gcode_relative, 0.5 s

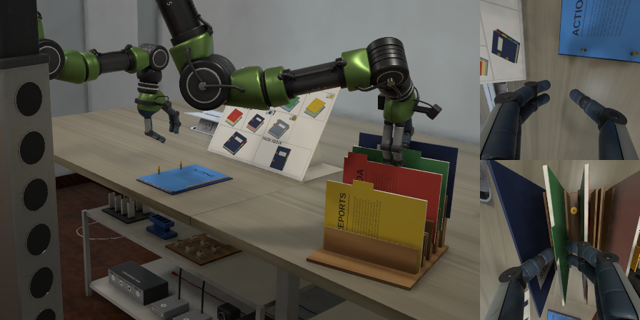R 343 -700 203, 19 -2 -98, -97 11 -19, 16, tips 0 -17 146, 12 16 147, -12 16 146. L 583 49 104, 47 -17 -87, -82 30 -50, 29, tips 0 24 145, 12 -23 147, -12 -23 147. Base. Camera -968 -1007 565, 85 44 -28, 47 -88 2

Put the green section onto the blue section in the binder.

T1 G91 G1 X0.5 Y0.2 Z0.5 A0.1 B1.6 C0.0 S0.0
T1 M100 (thumb) 0.0 9.7 -0.1
T1 M100 (index) 0.0 -9.3 0.0
T1 M100 (middle) 0.0 -6.7 0.4
T2 G91 G1 X0.0 Y0.0 Z0.0 A0.0 B0.0 C0.0 S29.6
